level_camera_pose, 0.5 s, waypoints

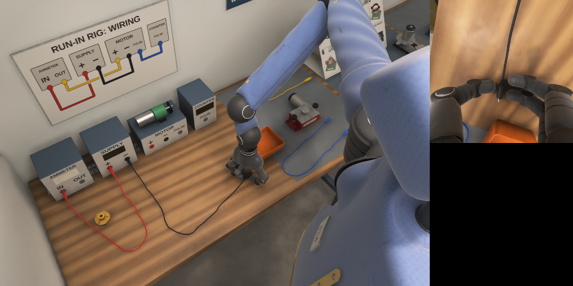R 91 1138 727, 3 100 4, -83 0 56, 21, tips 0 -23 159, 15 21 160, -15 21 160. Base. Camera 1142, -2 79 62, 100 3 0
R523784432503600504417500556021t500500500i500500500m500500500 B500500500

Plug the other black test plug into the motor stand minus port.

R523784432502600504417500556007t500508500i500492500m500492500
